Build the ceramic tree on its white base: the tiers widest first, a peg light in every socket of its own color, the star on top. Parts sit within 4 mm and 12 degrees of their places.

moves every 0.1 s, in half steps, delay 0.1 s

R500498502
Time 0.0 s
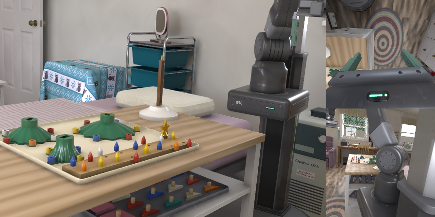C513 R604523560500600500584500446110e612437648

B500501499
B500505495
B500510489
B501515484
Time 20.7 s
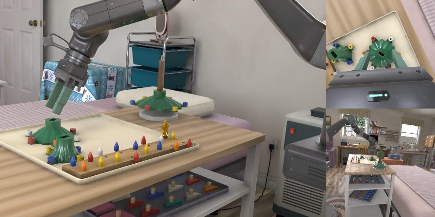C513 R428571526461590480454500589060e529472516

R502528498
R502536498
R502532500
R502522500
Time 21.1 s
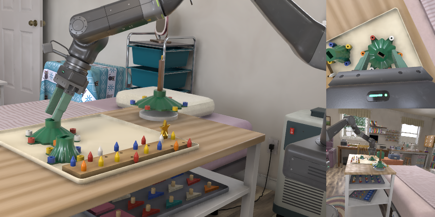C513 R428576526461590480454500589060e527474516

R502514500502500500476
hold
R502504498
hold
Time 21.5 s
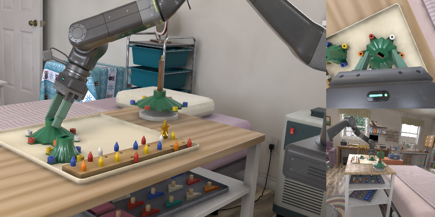C513 R428579526461590480454500589060e526476516

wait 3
R502500500500500500496
hold
hold
R504480501
R505456503
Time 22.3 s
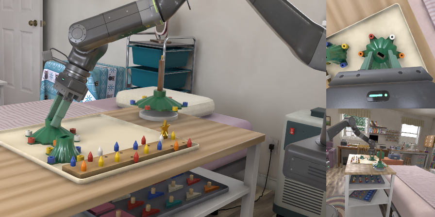C513 R428579526462590480454500589040e526476516

R517428516500502500500
R530414531500504502500
R544416549500504502500
R554426561500506500500
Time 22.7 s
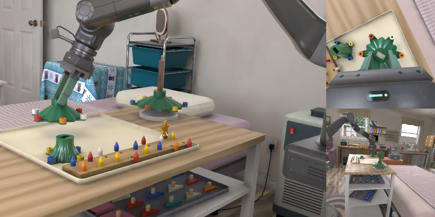C513 R431566529461590481455500589040e532467517

R560436569500506500500
R564444572500506500500
R567450575500508498500
R567452575500508498500
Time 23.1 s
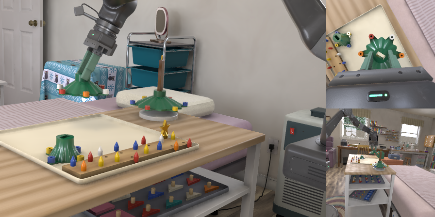C513 R445550546460590483460500592040e544455524

R567452577500506500500
R567454577500506500500
R567454577500508500500
R567454575500508500500
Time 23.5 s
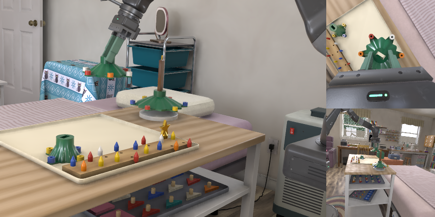C513 R459539563459590485465500594040e555447530

R567452575500508500500
R569452577500508500500
R569454577500506500500
R567456575500506500500
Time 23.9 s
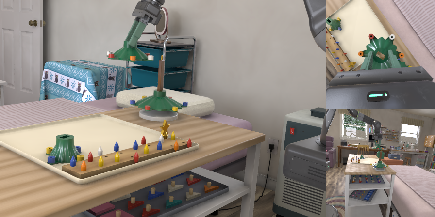C513 R474529581458590487471500596040e566442535

R567458577500508500500
R568464579500508500500
R568480579502508500500
R564498572502508500500
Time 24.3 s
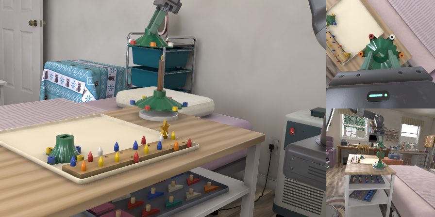C513 R489520598457590489476500597040e574439539

R545520547
R524534522
R509524506
R504506501
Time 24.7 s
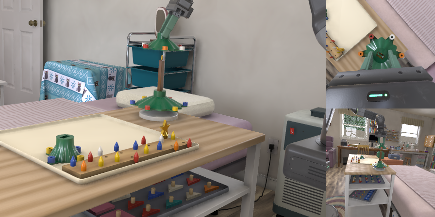C513 R497525607457590491479500598040e577439544

R502500498
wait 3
R500500498
hold
R500500498
hold
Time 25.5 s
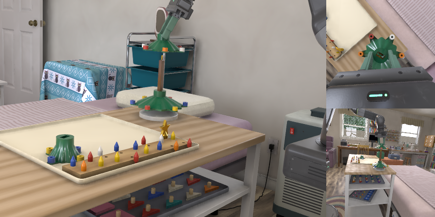C513 R497525607457590491479500598040e577440544

hold
R502518498500502500500
R502534498
R500538498
R502534498
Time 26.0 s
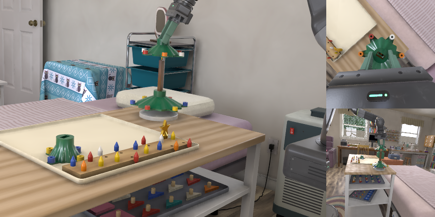C513 R497530607457590491480500598040e576440545

R502530498
R502530498
R502544498
R500560498
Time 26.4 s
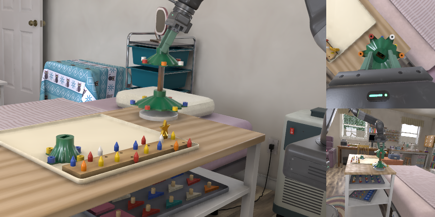C513 R497537607457590491480500598040e574442547

R502572498
R502574498
R502562498
R502544498
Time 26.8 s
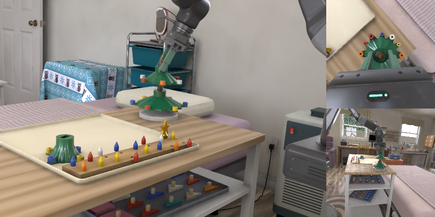C513 R496553607457590491480500598040e569446551

R502526498500500500500
R502516498500500500520
R502508500
hold
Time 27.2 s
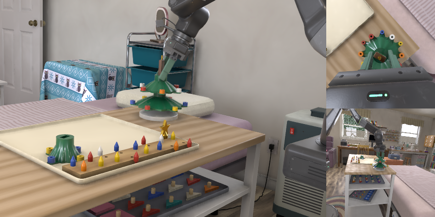C513 R496558607457590491480500598040e567449553

hold
hold
hold
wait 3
R516490502
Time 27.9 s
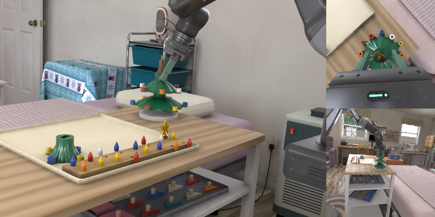C513 R497559607457590491480500598060e567449554

R534476502
R557462492500498500500
R573458478500496500500
R574468453500494500500
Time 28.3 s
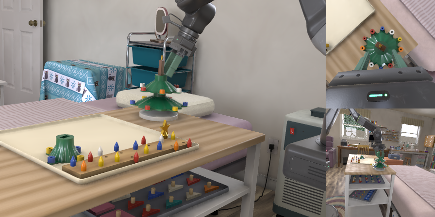C513 R503554607457590491479500598060e572445551

R562486428498490500500
R524500411498488500500
R488508401500488502500
R461512401500490502500
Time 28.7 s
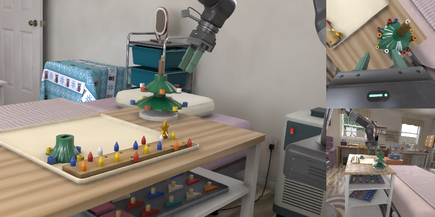C513 R515549593457590488473500596060e582437542

R450512404500490500500
R445514409498490500500
R442514413498490502500
R439514414500490502500
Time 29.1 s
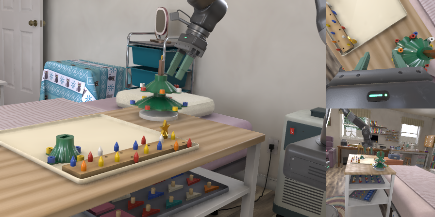C513 R507551574458590485466500594060e578436533

R437512416500490502500
R437512416500490502500
R439514416500490502500
R439514416500492502500
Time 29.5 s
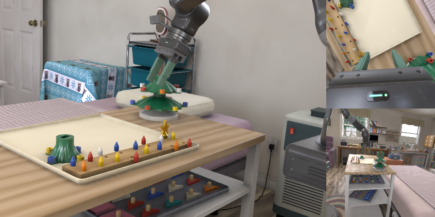C513 R491555553459589481458500591060e571437527

R439512416498492502500
R439512416498490502500
R439512416500490502500
R439514416500490502500
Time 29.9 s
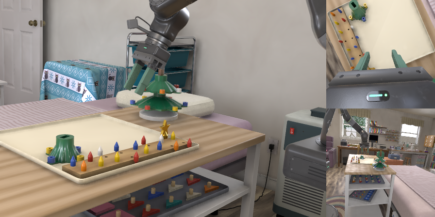C513 R477557534460589478452500588060e562441520

R441514415500490502500
R441514417500492502500
R439514416498492502500
R439516416498490502500
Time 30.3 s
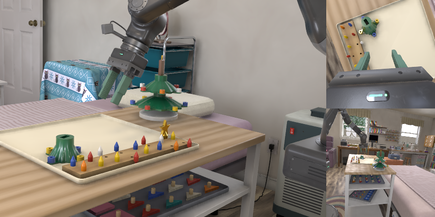C513 R463561515461589475446500584060e553447512

R441518419500490502500
R444522422500492502500
R449528429500492502500
R463532448500494502500
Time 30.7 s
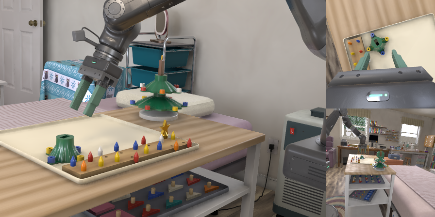C513 R449565497463588472440500580060e543455504

R480530471
R494518488
hold
R502500500500498502500
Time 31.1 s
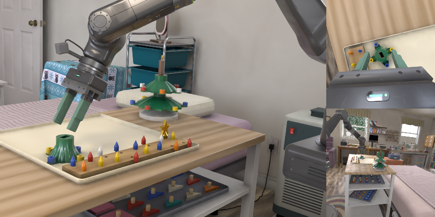C513 R443571489463588471438500578060e538461500

hold
hold
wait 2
R504500501
hold
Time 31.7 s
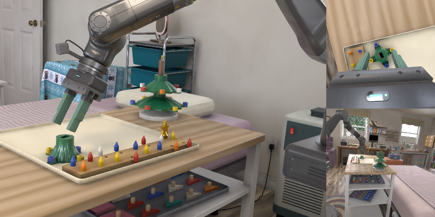C513 R443571489463588470437500578060e538461500

R504498501
hold
hold
hold
R502516500
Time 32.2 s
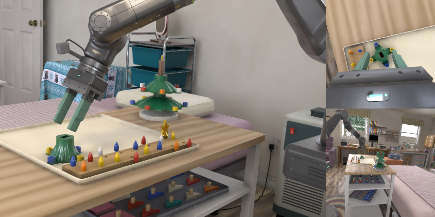C513 R443571489463588470437500578060e538461500

R502530500
R502536500
R502532500
R502522500
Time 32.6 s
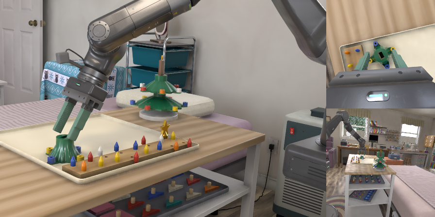C513 R443577490463588470437500578060e535463500

R502514500500500500476
R502508500
R502504500
hold
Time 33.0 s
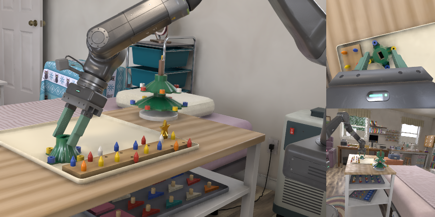C513 R443580490463588470437500578049e534465500

hold
hold
R502500498500500500495
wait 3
R502482500
R505458503
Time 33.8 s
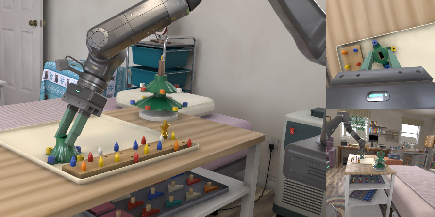C513 R443579489463588470437500578039e534465500

R512434519
R520422539
R527424560
R537434572
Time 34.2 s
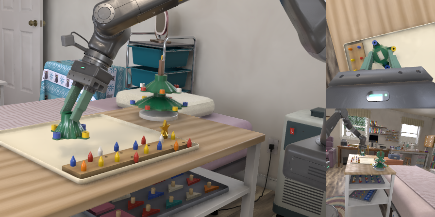C513 R446564496463588470437500578039e540458503

R541446581500498500500
R542454585
R542460587500498500500
R543464590
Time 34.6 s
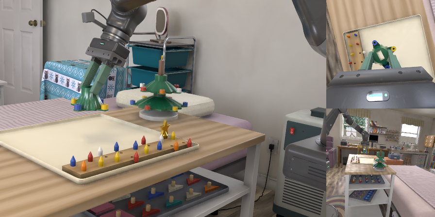C513 R454553514463588470437500577039e550449512

R545466590
R543464590500498500500
R543464590
R545464592500498500500
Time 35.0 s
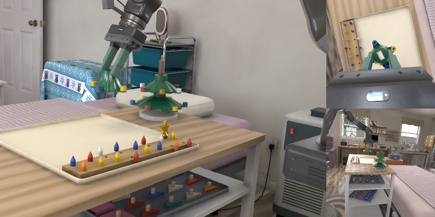C513 R463545534463588469435500576039e557444521

R545464590
R543464590
R543466590500498500500
R545466590
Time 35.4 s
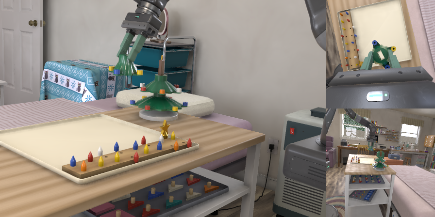C513 R473537554463588469435500576039e564441529

R543464590
R543466590500498500500
R543466590
R545466590
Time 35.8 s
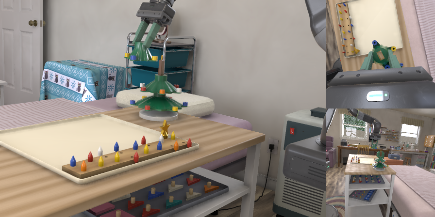C513 R482529575464587468434500575039e569441537

R545468590502498498500
R545474590
R543484590500498500500
R541494583
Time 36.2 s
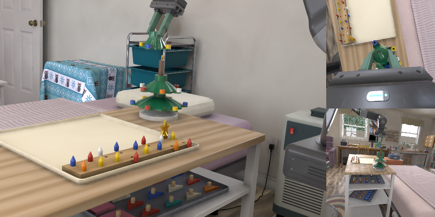C513 R492522595465588468433500574039e571443545

R529510560
R517524533
R508518512
hold
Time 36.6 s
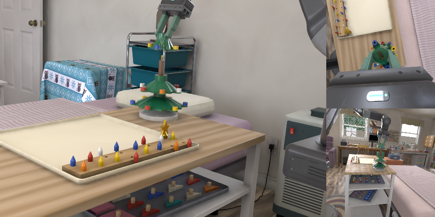C513 R497525607465588467432500574039e571446554

hold
hold
hold
R500502498
R498502498
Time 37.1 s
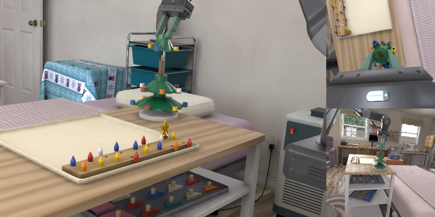C513 R497525607465588468432500574039e571446554

hold
hold
hold
R502514498
R502530498
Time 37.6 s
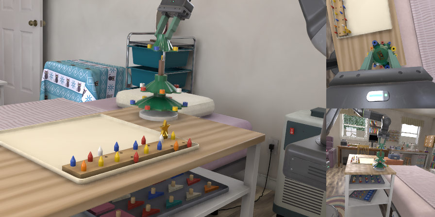C513 R497525607465588468432500574039e571447554

R502536498500498500500
R502534498
R502530498
R502526498
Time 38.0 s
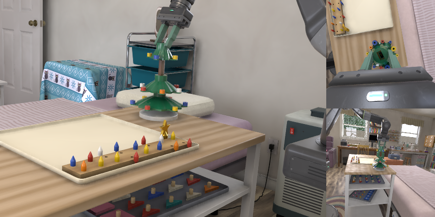C513 R497533607465588467432500573039e569448555

R502532498
R502540498
R502540498
R500536498
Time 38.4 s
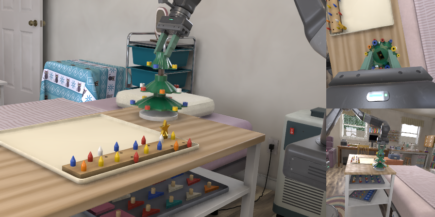C513 R497541607465588467432500573039e568450557

R500526498
R502514498500500500520
R502506500
R502504500
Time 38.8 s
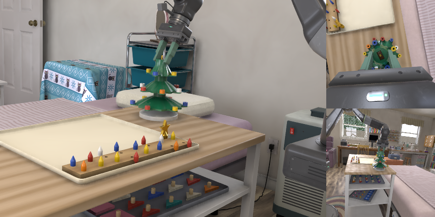C513 R497545607465588467432500573039e566452558

hold
hold
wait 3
R509484504
R514462509
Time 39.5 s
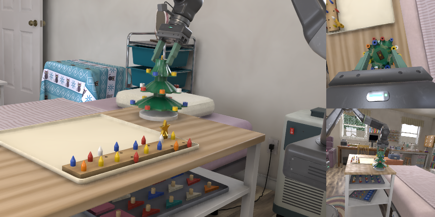C513 R497545607465588467432500573059e566452559

R508444502505500497500
R498440483508500494500
R490474444510498490500
R489514413513498487462
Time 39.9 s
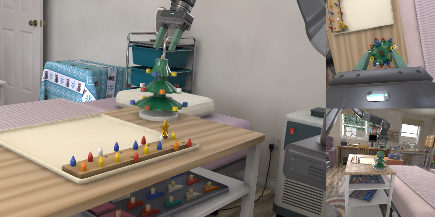C513 R498534605468590471432499573059e569448555

R492534400514500485500
R498536399514500485500
R502540400514498485500
R504540400514498485500
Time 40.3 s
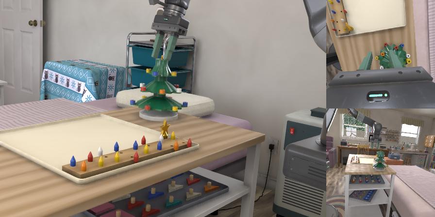C513 R496541584479596480431500572034e569442541

R504540400514498485500
R506540403513498487500
R506540403513498487500
R506540403513498487500
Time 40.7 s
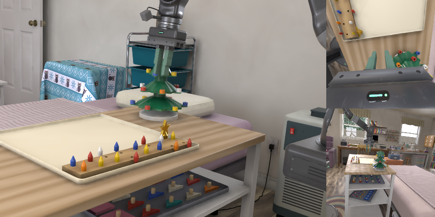C513 R497550562490599491430500571021e568439528

R504540402513500487500
R506540403513500487500
R506540403514498485500
R506540403514498485500
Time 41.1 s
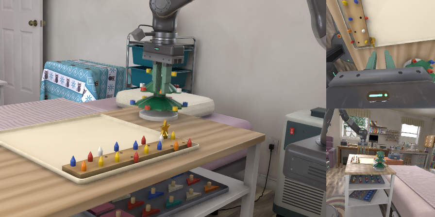C513 R498559540501600502429500571021e564440517

R506542403513498487500
R505544405513498489500
R506548409511500488500
R506550419511500488500
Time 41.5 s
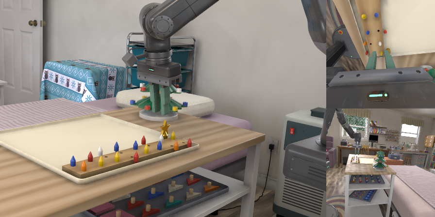C513 R498568518512599513428500570021e557444504

R503546443508498492500
R501538467
R503522486500500498500
R503508497
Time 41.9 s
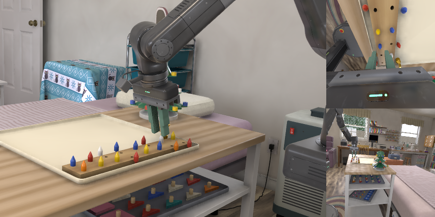C513 R499577507517597518428500569021e549451494

hold
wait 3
R502502502
hold
R503500503
